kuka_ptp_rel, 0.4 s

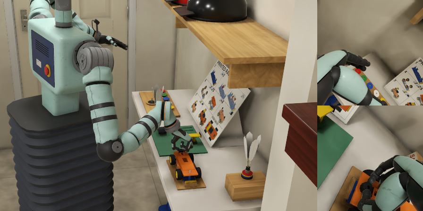R joints -11 33 -5 124 38 -102 85, 327 -358 855, -8 7 -99, 80 -59 -10, 7, tips 14 26 90, 16 52 92, 6 38 53. L joints -44 125 10 123 96 29 86, 428 297 1106, 35 -90 -26, -84 -42 34, 81, tips 13 10 103, 18 -89 104, 3 -89 105. Torso joints 333. Base. Camera -619 -1516 1747, 53 74 -42, 82 -57 3

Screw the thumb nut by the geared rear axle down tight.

R: PTP_REL {A1 -0.65, A2 3.04, A3 -0.10, A4 0.15, A5 1.92, A6 4.36, A7 -4.75}
R: GRIP(5.4)
R: SET_thumb({thumb_x -1.5, thumb_y -6.3, thumb_z 2.5})
R: SET_index({index_x -1.2, index_y 7.9, index_z 3.7})
